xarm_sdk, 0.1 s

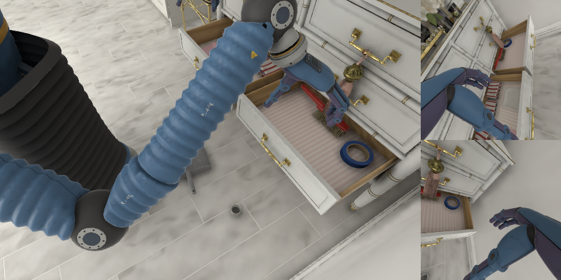R 870 94 694, 0 0 -100, 100 0 0, 116, tips 15 -27 139, 23 111 142, 6 111 142, -11 111 137. L 480 564 660, 0 0 -100, -100 0 0, 116, tips 15 27 139, 23 -111 142, 6 -111 142, -11 -112 137. Camera 790 -313 1108, -18 55 -82, 96 26 -3
right.set_servo_cartesian([870.5, 93.7, 693.8, -179.9, 0.1, 90.0])
right.set_gripper_position(850)
right.move_thumb(15.0, -27.0, 138.7)
right.move_index(23.1, 110.7, 142.2)
right.move_middle(6.1, 110.9, 142.1)
right.move_ring(-10.6, 111.5, 137.5)
left.set_servo_cartesian([480.2, 564.0, 659.7, 179.9, 0.0, -90.0])
left.set_gripper_position(850)
left.move_thumb(15.1, 26.8, 138.8)
left.move_index(23.1, -110.9, 142.2)
left.move_middle(6.0, -110.8, 142.1)
left.move_ring(-10.6, -111.5, 137.5)

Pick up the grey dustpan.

pass
